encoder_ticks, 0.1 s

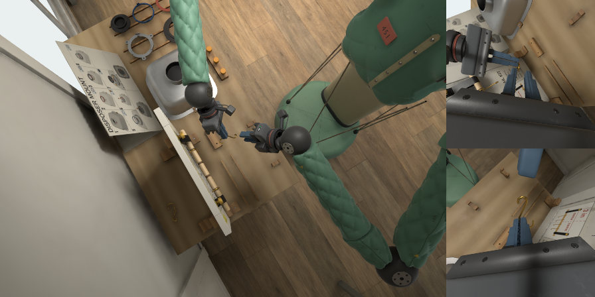R joints 92 47 -114 114 110 -39 84, 662 -79 207, -9 59 -80, 58 69 44, 3. L joints 52 40 -70 133 38 -69 115, 607 -25 261, 46 -51 -73, -31 67 -67, 17. Torso joints 782. Base. Camera 769 112 1261, -7 -14 -99, -86 51 -1
3092,2585,748,3342,3296,1600,3004,3,2637,2504,1250,3560,2480,1264,3361,17,782,0,0,2048

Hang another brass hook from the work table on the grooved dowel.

3088,2585,749,3341,3298,1601,3000,0,2637,2504,1248,3559,2470,1270,3354,17,783,0,0,2048
